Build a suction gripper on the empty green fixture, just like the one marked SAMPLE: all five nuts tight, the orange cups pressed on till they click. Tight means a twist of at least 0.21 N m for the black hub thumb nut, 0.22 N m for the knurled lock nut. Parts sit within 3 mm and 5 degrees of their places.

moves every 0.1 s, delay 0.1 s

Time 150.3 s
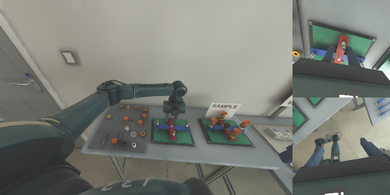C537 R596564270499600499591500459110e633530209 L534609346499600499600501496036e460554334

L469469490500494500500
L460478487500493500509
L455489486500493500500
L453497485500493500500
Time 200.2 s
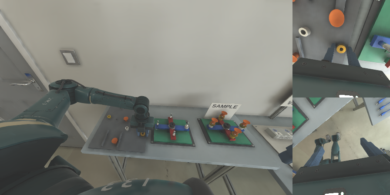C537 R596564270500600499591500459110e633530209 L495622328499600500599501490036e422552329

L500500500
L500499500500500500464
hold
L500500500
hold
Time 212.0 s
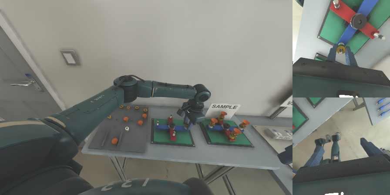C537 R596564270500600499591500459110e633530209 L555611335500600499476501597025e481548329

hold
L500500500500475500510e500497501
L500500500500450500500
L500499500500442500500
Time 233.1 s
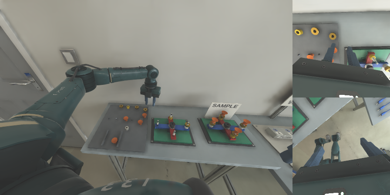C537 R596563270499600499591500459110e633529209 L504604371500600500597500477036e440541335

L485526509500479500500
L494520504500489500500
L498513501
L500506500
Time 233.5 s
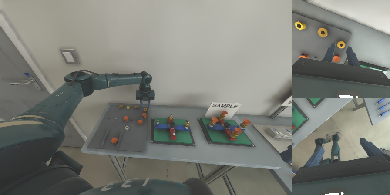C537 R596563270500600499591500459110e633529209 L498615374500600499600500504036e436547334

L500502500500500500500
hold
hold
L501504500
L501509500
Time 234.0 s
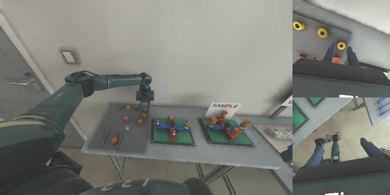C537 R596563270500600499591500459110e633529209 L498616375500600499600500504036e436547334

L500512500500500501500
L500511500
L500508500
L500505500
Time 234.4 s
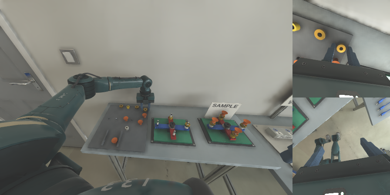C537 R596563270500600499591500459110e633529209 L498620374499600499600501504036e437549334

hold
L500501500
L500500500500500500464
hold
hold
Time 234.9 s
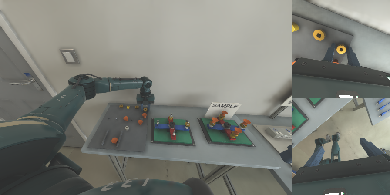C537 R596563270500600499591500459110e633529209 L498621374499600499600501504030e437550334

hold
hold
hold
L501490500500497500500
L503478499500492500500
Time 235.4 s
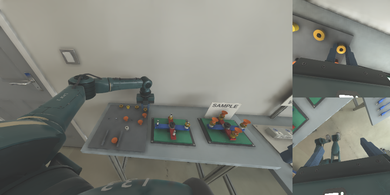C537 R596563270500600499591500459110e633529209 L498621374499600499600501504026e437550334

L509465494500481500500e499482501
L516458489500470500500e505478502
L526459483500462500500e513482503
L535466478500456500500e519485502
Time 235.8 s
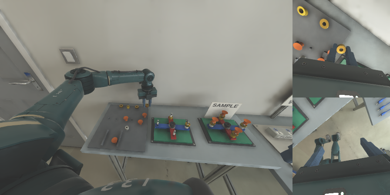C537 R596563270500600499591500459110e633529209 L502607372500600499595501532026e438543335

L541477474500452500500e526488502
L545485473500452499500
L546495472500455500500
L543501473500461500500
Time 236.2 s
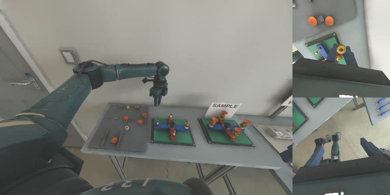C537 R596563270500600499591500459110e633529209 L519596362500600499553501585026e449538336

L536505477500471499500
L527507482500481499500
L515508490500490500500
L506509497500496500500
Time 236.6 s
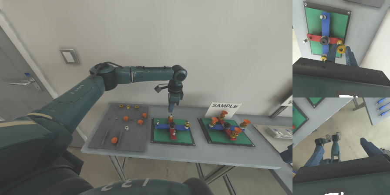C537 R596563270500600499591500459110e633529209 L535597352500600499510501599026e462539335

L501506500
hold
hold
L500507500e500500500
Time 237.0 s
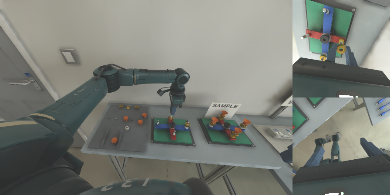C537 R596563270500600499591500459110e633529209 L537600351500600499507501600026e464540335

L500515500e501502500
Re500502501 L500517500e500507500
L500515500e500507500
Re500498499 L500511500e499506499
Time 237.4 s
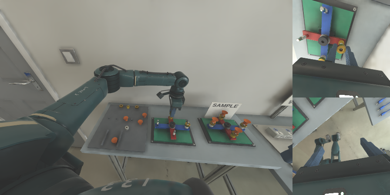C537 R596562270500600499591500459110e633530209 L537605351500600499507501600026e464542335

L500506500
L500503500
L500502500
hold
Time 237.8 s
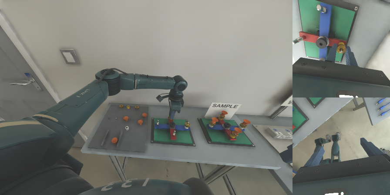C537 R596563270500600499591500459110e633529209 L537609351500600499507501600026e464544335

hold
L500501500500525499500
L500501500501550499500
L500501500501558500500e499499500
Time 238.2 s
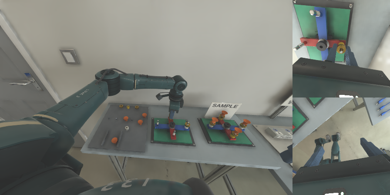C537 R596563270500600499591500459110e633529209 L537609351500600499532501595026e464544335

L500501500500559500500
L500501500500559500500
L500500500500559500500e499499500
L500500500500559500500
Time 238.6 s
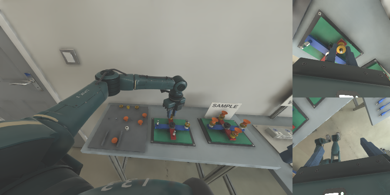C537 R596563270500600499591500459110e633529209 L536609351500600499594500535026e464545335

L500500500500560500500
L500500500500560500500e500499500
L500500500500559500500
L501500500500559500500
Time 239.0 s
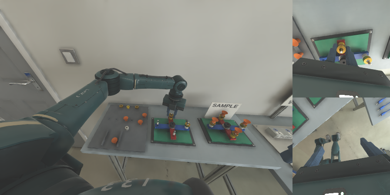C537 R596562270500600499591500459110e633529209 L536608351500600499579499439026e464544335

L501500500500559500500e502499500
L500500500500558500500
L500500500500560500500
L500500500500559500500e501499500
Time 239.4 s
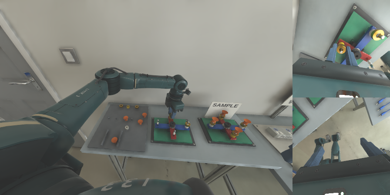C537 R596562270500600499591500459110e633529209 L536608351500600499513499401026e464543335

L500500500500559500500
L500500500500559500500
L500500500500559500500e500499500
L500500500500560500500
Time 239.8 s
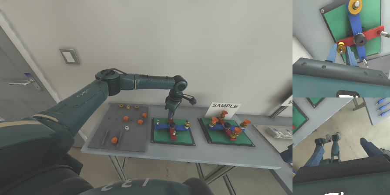C537 R596562270500600499591500459110e633529209 L537609351500600499431499428026e464544335

L500500500500559500500
L500500500500560500500
L500500500500558500500e500498500
L500500500500559500500
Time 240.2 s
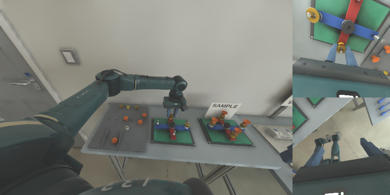C537 R596563270500600499591500459110e633529209 L537609351500600499400500509026e464545335

L500500500500560500500
L500500500500560500500e500499500
L500500500500551500510
L500500500501510500500
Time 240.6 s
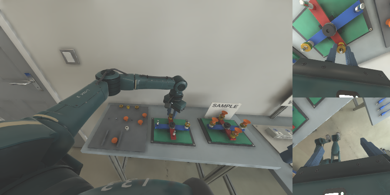C537 R596563270500600499591500459110e633529209 L537609351500600499451501587030e464544335

L500500500500465500500
L500500500500445500500e501499500
L500500500500441500500
L500500500500441500500e499498500
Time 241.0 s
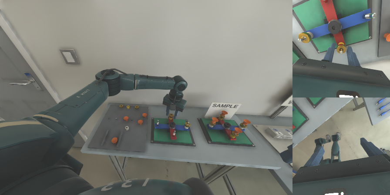C537 R596563270500600499591500459110e633529209 L537609351500600499407500537036e464544335

L500500500500440500500
L500500500500441500500
L500500500500441500500e500500500
L500500500500441500500
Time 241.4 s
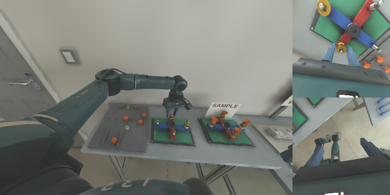C537 R596562270500600499591500459110e633529209 L537609351500600499413499450036e464544335

L500500500500440500500e500498500
L500500500500442500500
L500500500500441500500
L500500500499441500500e501500500
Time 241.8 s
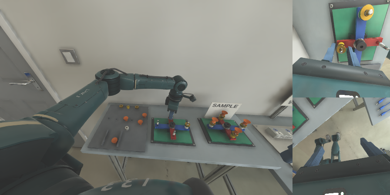C537 R596562270500600499591500459110e633529209 L537609351500600499474499403036e464544335

L500500500500441500500
L500500500500440500500
L500500500500441500500e500499500
L500500500500442500500
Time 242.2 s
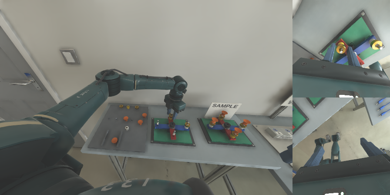C537 R596563270500600499591500459110e633529209 L537609351500600499568499427036e464544335

L500500500500441500500
L500500500500441499500e498500500
L500500500500440499500
L500500500500440500500e499497500
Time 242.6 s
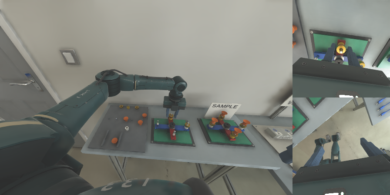C537 R596564270500600499591500459110e633530209 L537610351500600499600500496036e464546335

L500501500499440500500
L500499500500441500500
L499499500500441500500e499499500
L500500500500442500500
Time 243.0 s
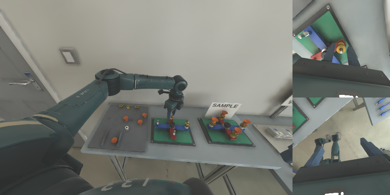C537 R596562270499600499591500459110e633529209 L537608351500600500565500576036e464544335

L500500500500449500464
L500501500500490500500e499499500
L500501500500535500500
L500500500500556500500
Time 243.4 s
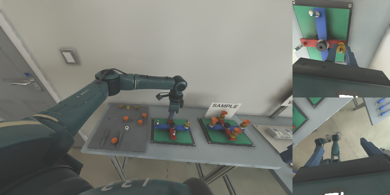C537 R596563270499600499591500459110e633529209 L537609351500600499531501595026e464544335

L500500500500560500500e499500500
L500500500500559500500
L500500500500559500500e500498500
L500500500500559500500
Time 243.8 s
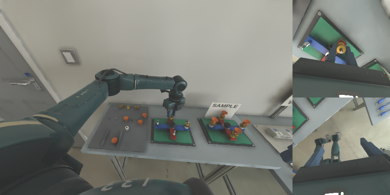C537 R596563270500600499591500459110e633529209 L537609351500600499597500524025e464544335

L500500500500559500500
L500500500500560500500e500499500
L500500500500559500500
L500500500500559500500
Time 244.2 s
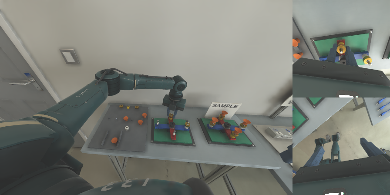C537 R596563270500600499591500459110e633529209 L537609351500600499585499448025e464544335

L500500500500558500500
L500500500501558500500e500499500
L500500500501559500500
L500500500500559500500e500497500
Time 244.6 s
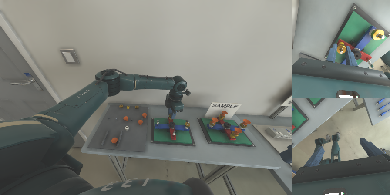C537 R596563270500600499591500459110e633529209 L537609351500600499513499401025e464545335

L500500500500558500500
L500500500500560500500
L500500500500560500500
L500500500500558500500e501498500
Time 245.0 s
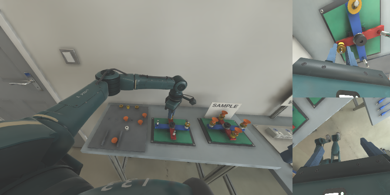C537 R596562270500600499591500459110e633529209 L536609351500600499423499436025e464545335

L500500500500559500500
L500500500500559500500
L500500500500559500500e501500500
L500500500500560500500
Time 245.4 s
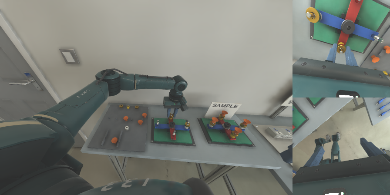C537 R596562270500600499591500459110e633529209 L537609351499600499402500520025e464544335

L500500500500560500500
L500500500500558500500e499498500
L500500500500554499500
L500500500500535500500
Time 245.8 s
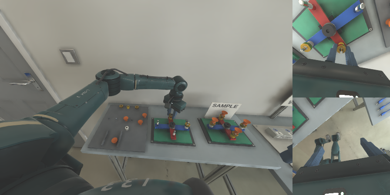C537 R596563270500600499591500459110e633529209 L537609351500600499444500583025e464544335

L500500500500513500500
hold
hold
L500500500500475500510
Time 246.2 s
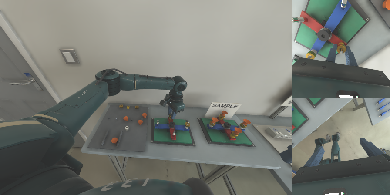C537 R596563270500600499591500459110e633529209 L536609351500600499462501593025e464544335

L500500500500450500500e500499500
L500500500500442500500
L500500500500441500500
L500500500500442500500e501500500
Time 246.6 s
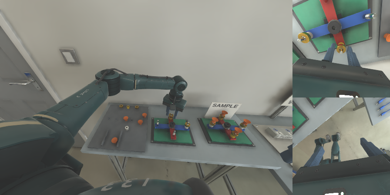C537 R596562270500600499591500459110e633529209 L537609351500600499407500536035e464545335

L500500500500441500500
L500500500500441500500e500498500
L500501500500441500500
L500500500500441500500
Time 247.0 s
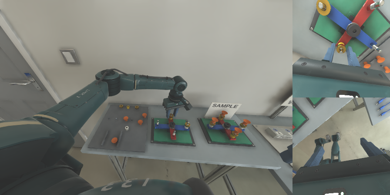C537 R596563270500600499591500459110e633529209 L536609351500600499414499450035e464544335

L500500500500441500500e500499500
L500500500500441500500
L501500500500440500500
L500500500500441500500e500499500
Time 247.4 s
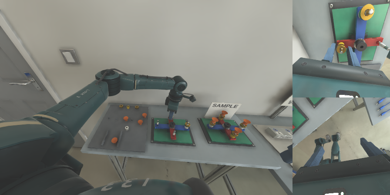C537 R596563270500600499591500459110e633529209 L537609351500600499486499401035e464545335

L500500500500442500500
L500499500500441499500e498499500
L500500500500441499500
L500501500499441500500e500499500
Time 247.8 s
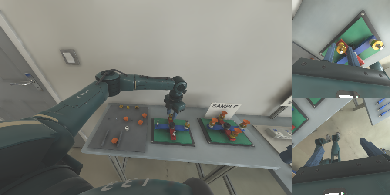C537 R596564270500600499591500459110e633530209 L537610351501600500568499427035e464546335

L500501500499440500500
L500499500500441500500
L499499500500442500500e499499500
L500500500500441500500
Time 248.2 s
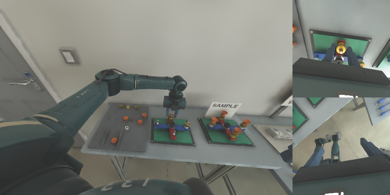C537 R596563270500600499591500459110e633529209 L537609351500600499600500508035e464545335

L500500500500441500500e500499500
L500501499500441500500
L500500500500449500464e500499500
L500500500500491500500
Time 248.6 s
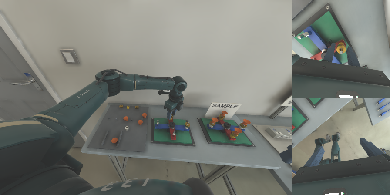C537 R596563270499600499591500459110e633529209 L536609351500600499566501575034e464545335

L500500500500535500500
L500500500500555500500e499499500
L500500500500559500500
L500500500500559500500
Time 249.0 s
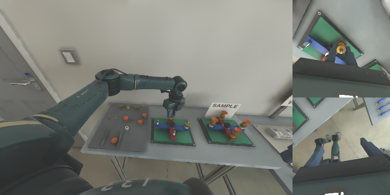C537 R596563270500600499591500459110e633529209 L537609351500600499594500535025e464544335

L500500500500559500500e499500500
L500500500500559500500
L500500500500560500500
L500500500500559500500e500498500
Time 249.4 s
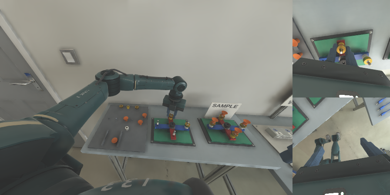C537 R596563270500600499591500459110e633529209 L537609351500600499579499439025e464545335

L500500500500559500500
L500500500500559500500
L500500500500560500500
L500500500500559500500e500497500
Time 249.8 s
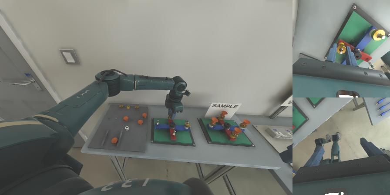C537 R596563270500600499591500459110e633529209 L537610351500600499513499401025e464545335

L500500500500559500500
L500500500501559500500
L500500500501559500500
L500500500500560500500e501498500
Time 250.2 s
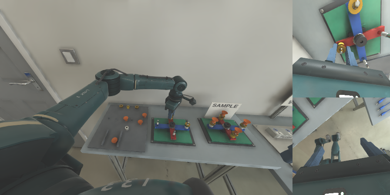C537 R596562270500600499591500459110e633529209 L537609351500600499423499436025e464545335

L500500500500560500500
L500500500500559500500
L500500500500558500500
L500500500500560500500e501499500
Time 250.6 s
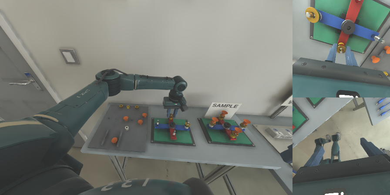C537 R596562270500600499591500459110e633529209 L537609351500600499402500520025e464545335

L500500500500560500500
L500500500500560500500
L500500500500555499500e498499500
L500500500500535499500
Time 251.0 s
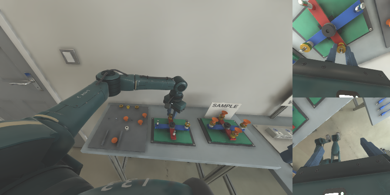C537 R596563270500600499591500459110e633530209 L536610351500600499453501588025e464545335

hold
L500499500500502500500
hold
hold
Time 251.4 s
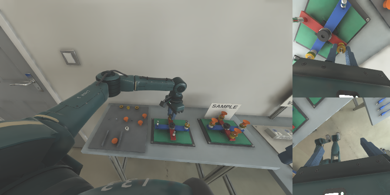C537 R596564270500600499591500459110e633530209 L536611351500600499463501593025e464546335

hold
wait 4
L500498499500475500510
L500499499500450500500
L500499500500441500500e500499500
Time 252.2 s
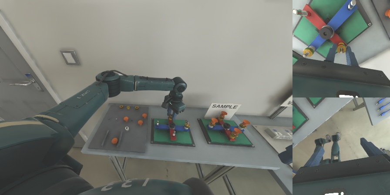C537 R596564270500600499591500459110e633530209 L537610351500600499440501580033e464546335

L500501501500440500500
L501500500500440500500
L500500499500442500500e499499500
L500500500500441500500
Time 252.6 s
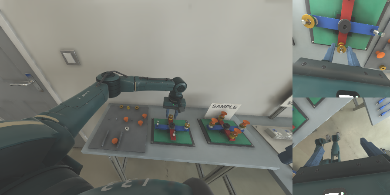C537 R596564270500600499591500459110e633530209 L537610350500600499400500492035e464546335

L500500501500441500500
L500500500499440500500e500500500
L500500500500441500500
L500500500500441500500
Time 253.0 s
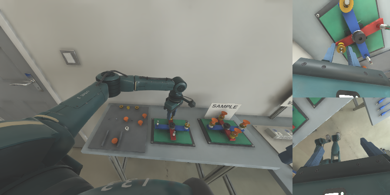C537 R596564270500600499591500459110e633530209 L537610351500600499444499417035e464546335

L500500499500441500500e500500500
L500500500500441500500
L500500500500441500500
L500500500499441500500e501500500
